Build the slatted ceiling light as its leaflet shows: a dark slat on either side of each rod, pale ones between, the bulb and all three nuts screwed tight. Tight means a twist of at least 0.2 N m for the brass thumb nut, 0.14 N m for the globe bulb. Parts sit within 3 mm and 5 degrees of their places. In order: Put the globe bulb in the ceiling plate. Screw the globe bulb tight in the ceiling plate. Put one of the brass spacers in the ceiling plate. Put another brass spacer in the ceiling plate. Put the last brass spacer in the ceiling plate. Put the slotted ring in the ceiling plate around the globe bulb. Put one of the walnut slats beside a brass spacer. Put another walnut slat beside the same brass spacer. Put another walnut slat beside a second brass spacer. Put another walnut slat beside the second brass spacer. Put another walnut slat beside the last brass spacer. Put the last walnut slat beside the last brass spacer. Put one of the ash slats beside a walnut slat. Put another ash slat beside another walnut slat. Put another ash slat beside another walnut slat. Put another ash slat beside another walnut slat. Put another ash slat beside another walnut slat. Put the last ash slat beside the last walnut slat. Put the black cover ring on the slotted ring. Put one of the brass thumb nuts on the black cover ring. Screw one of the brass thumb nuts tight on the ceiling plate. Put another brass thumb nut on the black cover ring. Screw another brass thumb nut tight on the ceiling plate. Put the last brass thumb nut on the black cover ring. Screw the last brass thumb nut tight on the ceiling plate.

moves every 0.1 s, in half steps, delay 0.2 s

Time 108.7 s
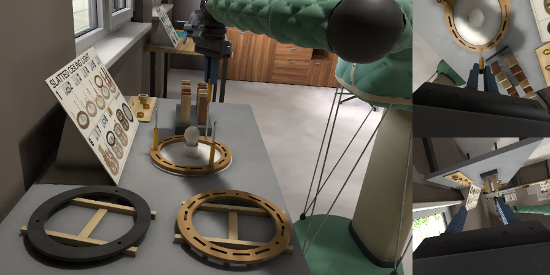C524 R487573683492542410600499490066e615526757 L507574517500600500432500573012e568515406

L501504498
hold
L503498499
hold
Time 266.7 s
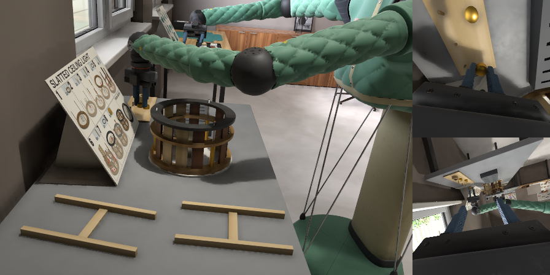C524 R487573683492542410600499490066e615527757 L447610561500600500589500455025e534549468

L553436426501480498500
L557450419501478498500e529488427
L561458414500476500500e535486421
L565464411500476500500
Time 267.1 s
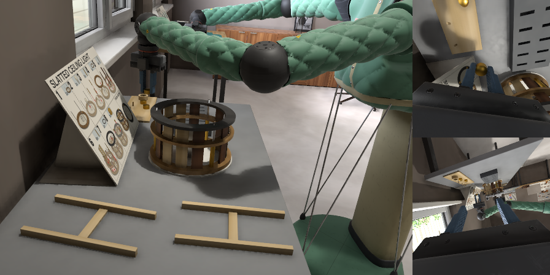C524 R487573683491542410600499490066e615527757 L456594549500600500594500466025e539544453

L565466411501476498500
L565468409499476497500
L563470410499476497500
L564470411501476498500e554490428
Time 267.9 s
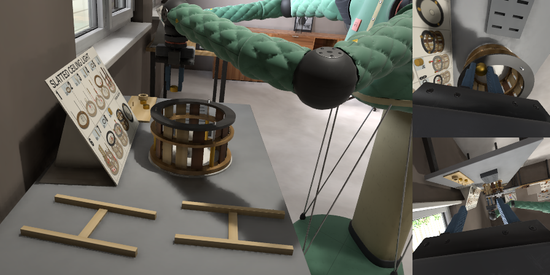C524 R487573683492542410600499490066e615527757 L481580513500600500600500500025e561540416

L563470410499476497500e567482439
L562470412499476497500e568478442
L562474412500476500500e574480444
L562486412500476500500
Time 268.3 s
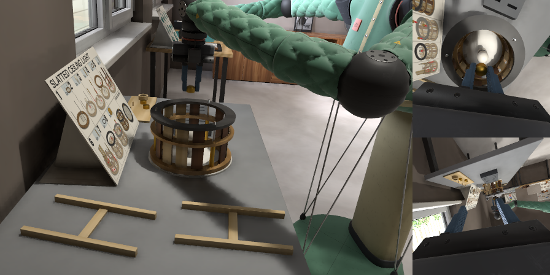C524 R487573683491542410600499490066e615527757 L494574495500600500599500517025e577537401

L559504419500478500500
L547530434501482498500
L531550456501488498500
L515554476
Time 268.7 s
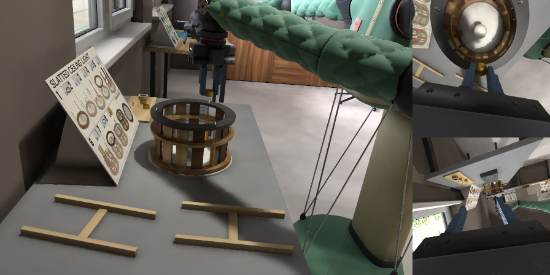C524 R487573683491542410600499490066e615527757 L506572478500600500594500533025e595533389

L507542492500498500500
L503522499
hold
L503498497
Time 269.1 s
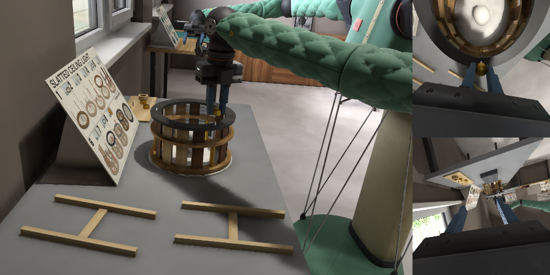C524 R487573683492542410600499490066e615527757 L510582472501600500592499539025e602535385

hold
hold
L503506499
L501514498
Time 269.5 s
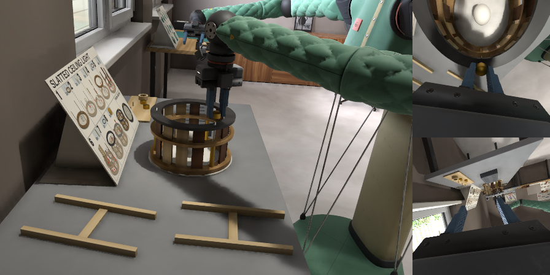C524 R487573683492542410600499490066e615527757 L511583472500600500592500539025e603536385

L501516498
L503512499
L503510499
L503508499499506502500
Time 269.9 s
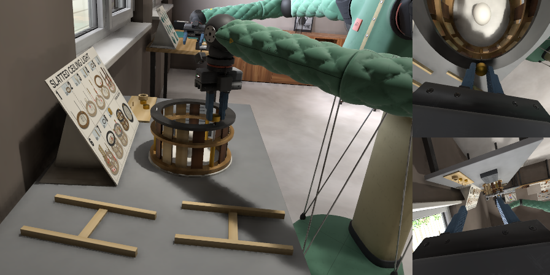C524 R487573683492542410600499490066e615527757 L510586472500600500592499539025e603537385

L503504499499544502500e490498505
L503500499500586500500
L501498498500608500500
L501498498500612500500e490496503
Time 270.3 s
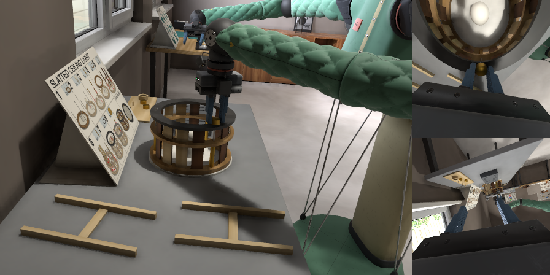C524 R487573683492542410600499490066e615527757 L511588472500600500596500527025e603537385

L501498498500614500500
L501498498500612500500
L501498498501612498500e490494503
L501498498501612498500
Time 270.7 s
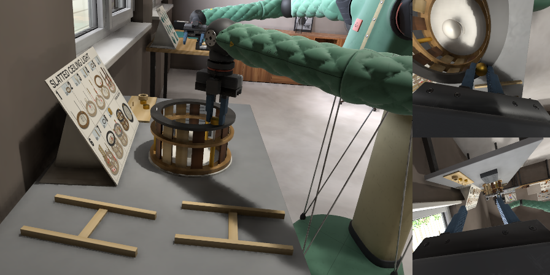C524 R487573683492542410600499490066e615527757 L511588472500600500586500450025e603535385

L501498498500614500500
L501498498500612500500
L501498498500610500500e490494503
L501498498502612501500
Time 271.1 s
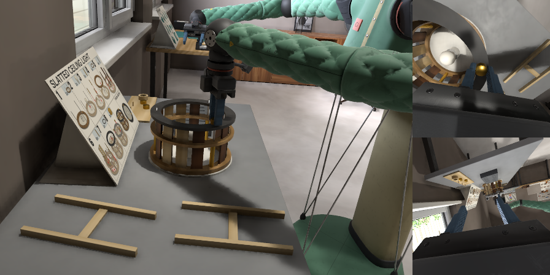C524 R487573683492542410600499490066e614527757 L511588472500600500522500403025e603534385

L500498500502616501500
L500498500502614501500
L500498500502612501500e487494506
L500498500502614501500
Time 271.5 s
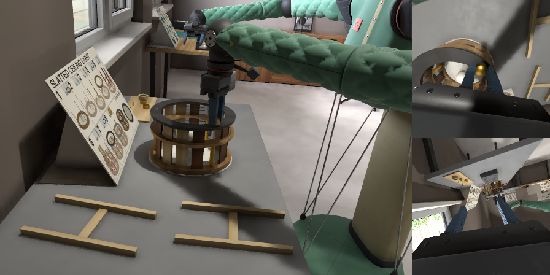C524 R487573683492542410600499490066e614527757 L511588472500600500445500416025e602533385

L500498500500612500500
L500498500500614500500
L500498500502612501500e490494505
L502498501503614499500
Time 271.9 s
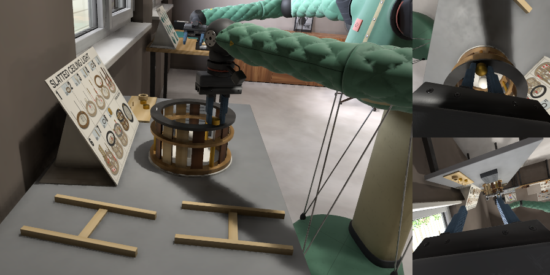C524 R487573683492542410600499490066e614527757 L511588472500600499402500483025e602531385

L502498501503614499500
L502498501500614500500
L502498501500614500500e490496503
L503498499500612500500
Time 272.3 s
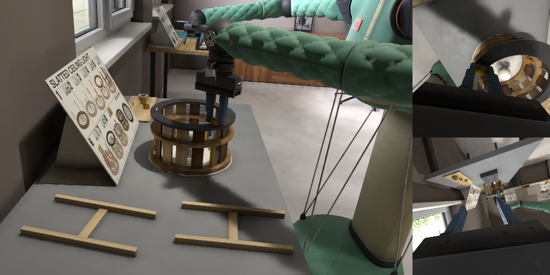C524 R487573683492542410600499490066e614527757 L510588472500600500419500559025e602530384

L503498499502612501500
L503498499503612499500
L503498499501612498500e490494503
L503498499500608500500
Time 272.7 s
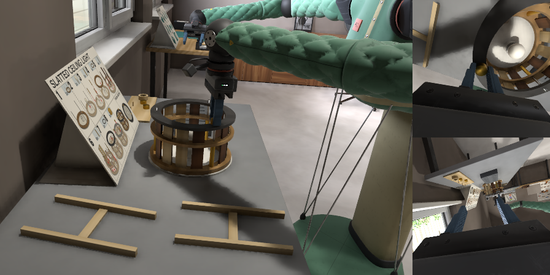C524 R487573683492542410600499490066e615527757 L510588472500600500488500599025e602529384

L503498499502570501500
hold
hold
L503496499500500500500
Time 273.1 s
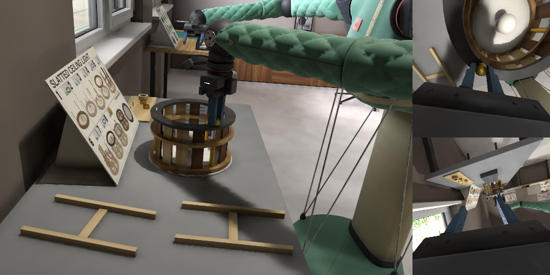C524 R487573683492542410600499490066e615527757 L510588472500600500555500584025e602528384

hold
L503498499500500500510
L503498499500500500509
hold
hold
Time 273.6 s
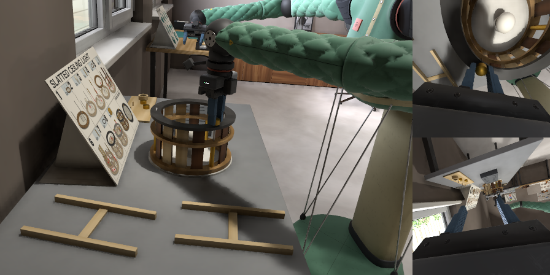C524 R487573683492542410600499490066e615527757 L510588472500600500556500583026e602528384

L501498498500494500500
L501498498500454500500
L501498498500412500500
L503498497500392500500e492504504
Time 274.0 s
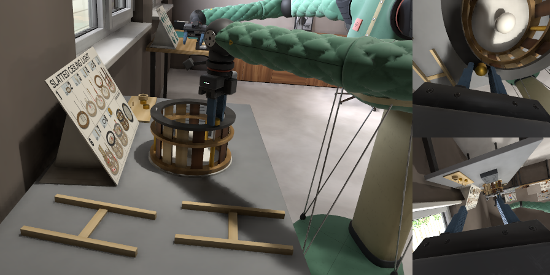C524 R487573683492542410600499490066e615527757 L510588472500600500552500586034e602528384

L503498497500388500500
L503496499499384502500
L503498499499388502500
L503498499500386500500e492508505
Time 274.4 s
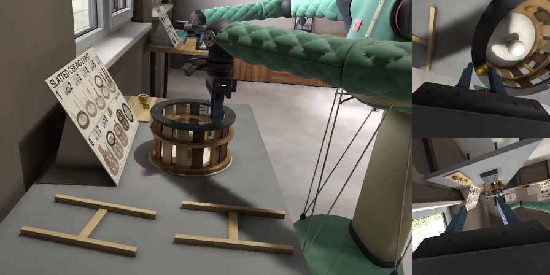C524 R487573683492542410600499490066e615527757 L510588472500600500477500597034e602529384

L501498498500386500500
L501498498500384500500
L503500499500388500500e492506504
L503498499500386500500
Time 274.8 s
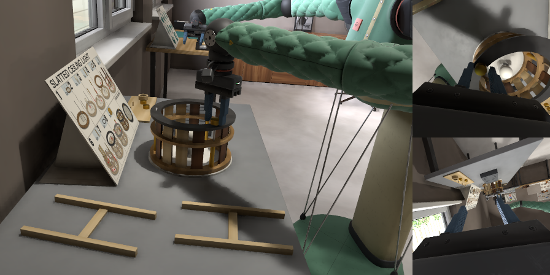C524 R487573683492542410600499490066e615527757 L510588472500600500413500549034e602530385

L503496499500386500500
L503498499500384500500
L501498498500386500500
L503500499500386500500e489506507
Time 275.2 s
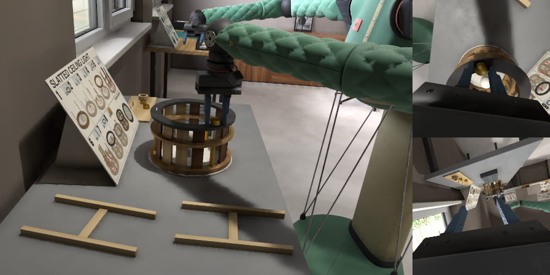C524 R487573683492542410600499490066e615527757 L510588472500600500405500470034e602531385

L503498499500384500500
L503496499500386500500
L503498499500388500500
L501498498500386500500e489508507
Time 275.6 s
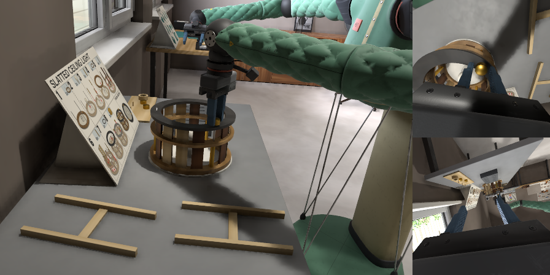C524 R487573683492542410600499490066e615527757 L510588472500600500457500410034e602532385

L503498499500388500500
L503498499500384500500
L503498499500386500500
L501498498500386500500e492508505
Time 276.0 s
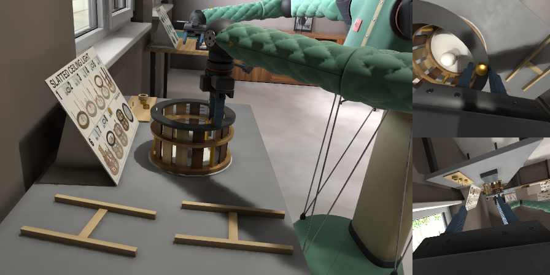C524 R487573683492542410600499490066e615527757 L510588472500600500537500407034e602534385

L503498499500386500500
L503498499500386500500
L503498499500386500500e492510505
L501498496498386499500
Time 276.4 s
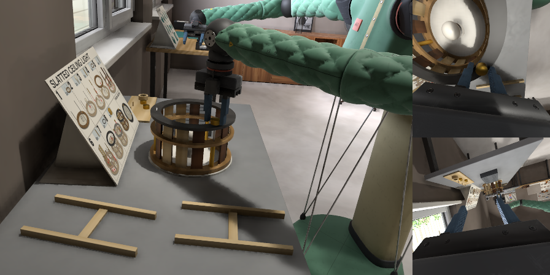C524 R487573683492542410600499490066e615527757 L510588472500600500593500464034e603535385

L501498496498394499500
L503498499499434502500
L503498499499472502500
hold
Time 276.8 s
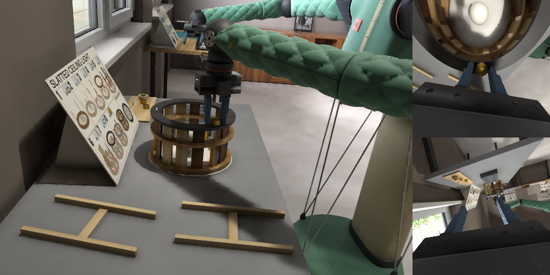C524 R487573683492542410600499490066e615527757 L510588472501600500592499539034e602537385

L503498499500500500466
hold
hold
hold
